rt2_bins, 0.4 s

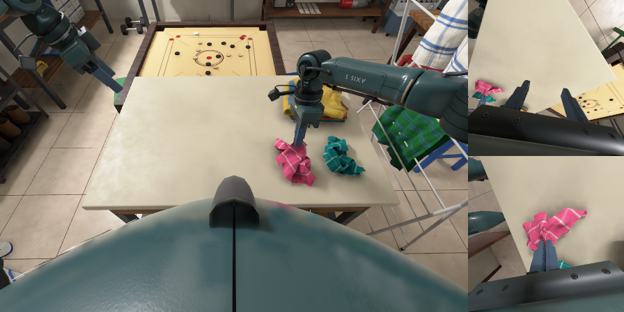R 494 -186 865, -31 0 -95, 95 2 -31, 3. L 569 306 1018, 18 -31 -93, 85 53 -1, 63. Base. Head 0 55. Camera 101 0 1352, 57 0 -82, 0 -100 0

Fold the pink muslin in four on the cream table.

0 120 134 177 128 117 128 255 103 125 128 129 135 122 116 128 128 128 128 128
